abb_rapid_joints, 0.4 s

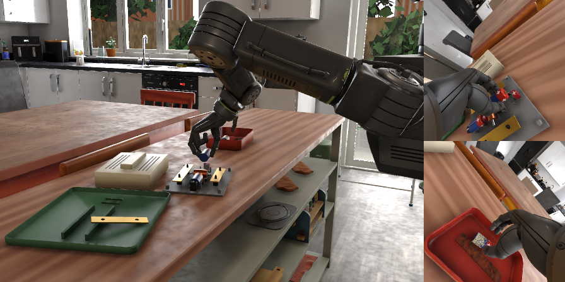R joints 86 28 -84 57 85 -54 -1, 708 -159 58, 1 0 -100, 88 48 1, 34, tips 13 16 105, 20 63 105, 5 63 105, -8 34 55, -18 33 50. L joints 117 32 -125 112 68 -75 113, 536 147 63, 0 0 -100, -87 -49 0, 19, tips 13 -23 104, 19 -54 105, 6 -54 105, -8 -36 47, -18 -35 43. Torso joints 610. Camera -144 932 346, 62 -75 -23, -76 -64 1
T_ROB_R: MoveAbsJ [85.8,28.1,-83.9,56.6,85.1,-53.7,-0.8], vmax, fine, tool0;
T_ROB_R: g_MoveTo 33.9;
T_ROB_R: Set_thumb [12.9,16.1,104.6];
T_ROB_R: Set_index [20.3,62.6,105.2];
T_ROB_R: Set_middle [5.1,62.6,105.3];
T_ROB_R: Set_ring [-8.3,33.6,55.2];
T_ROB_R: Set_little [-17.9,33.1,49.8];
T_ROB_L: MoveAbsJ [117.0,31.5,-124.6,111.7,67.5,-74.9,112.9], vmax, fine, tool0;
T_ROB_L: g_MoveTo 18.5;
T_ROB_L: Set_thumb [12.6,-22.7,104.2];
T_ROB_L: Set_index [19.5,-53.6,105.3];
T_ROB_L: Set_middle [5.6,-54.1,105.2];
T_ROB_L: Set_ring [-8.3,-35.8,46.9];
T_ROB_L: Set_little [-18.4,-34.7,43.2];
Set_torso [610.1];

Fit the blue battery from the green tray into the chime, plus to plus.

T_ROB_R: Set_thumb [13.0,16.0,104.6];
T_ROB_R: Set_middle [5.1,62.7,105.3];
T_ROB_R: Set_ring [-8.3,34.1,55.1];
T_ROB_R: Set_little [-17.7,33.1,49.8];
T_ROB_L: MoveAbsJ [117.0,31.9,-124.6,111.7,67.5,-74.8,112.6], vmax, fine, tool0;
T_ROB_L: g_MoveTo 3.7;
T_ROB_L: Set_thumb [14.7,-43.9,97.1];
T_ROB_L: Set_index [17.9,-41.6,101.3];
T_ROB_L: Set_middle [4.7,-44.8,101.6];
T_ROB_L: Set_ring [-8.4,-35.1,47.4];
T_ROB_L: Set_little [-17.8,-34.0,43.8];
